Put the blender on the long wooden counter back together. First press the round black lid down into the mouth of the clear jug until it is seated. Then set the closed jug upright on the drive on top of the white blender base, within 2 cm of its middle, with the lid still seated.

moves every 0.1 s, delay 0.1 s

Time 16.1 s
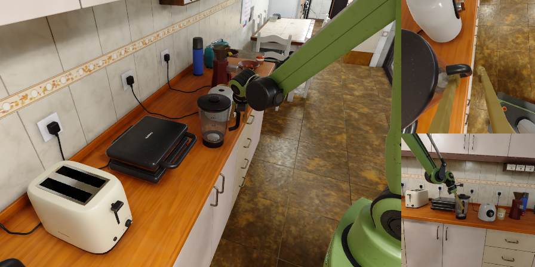C535 R541649491505587549599500490039e602501375

R502510512
R501506507
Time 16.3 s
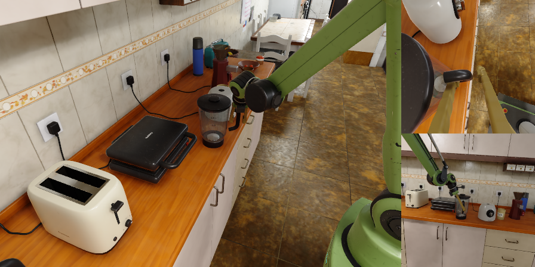C535 R542652494505587549599500490039e600503378

hold
hold
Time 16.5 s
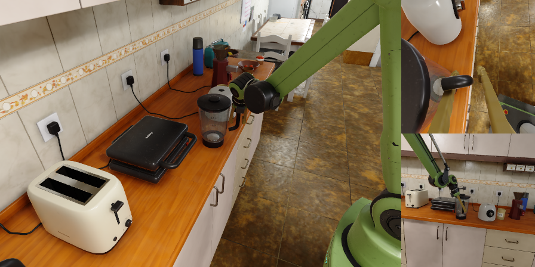C535 R542654496505587549599500490039e599504381

R501498499500500500461
hold
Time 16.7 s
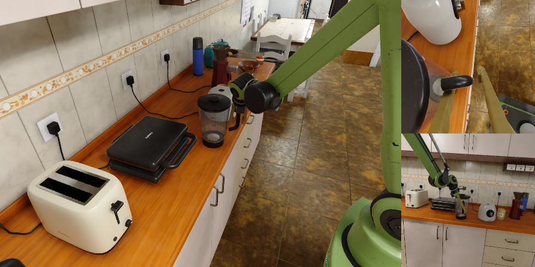C535 R542654496505587549599500490039e599504381

hold
hold
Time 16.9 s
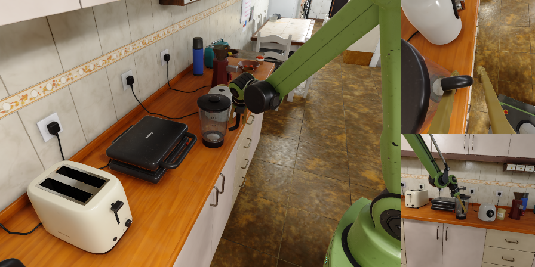C535 R542654496505587549599500489039e599504381

hold
hold
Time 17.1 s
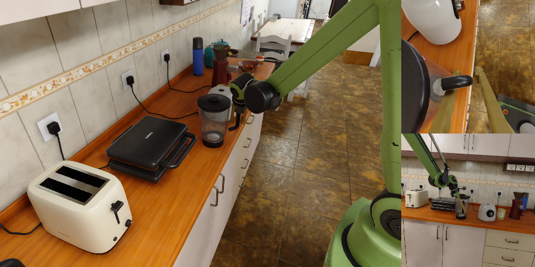C535 R542654496505587549599500489026e599504381

hold
hold
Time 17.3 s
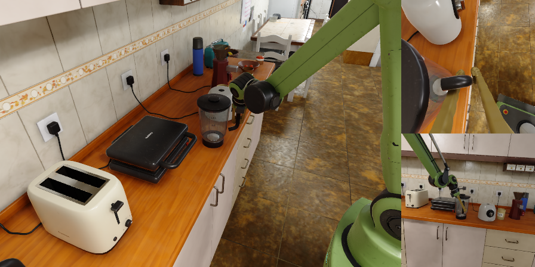C535 R542654496505587549599500489014e599504381

hold
hold
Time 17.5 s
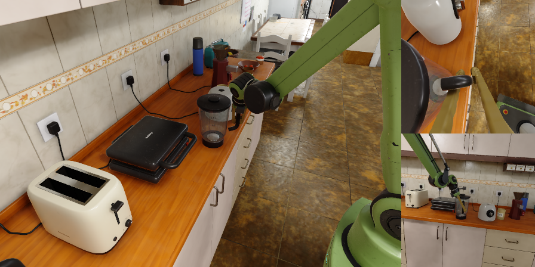C535 R542654496505587549599500490013e599504381

hold
hold
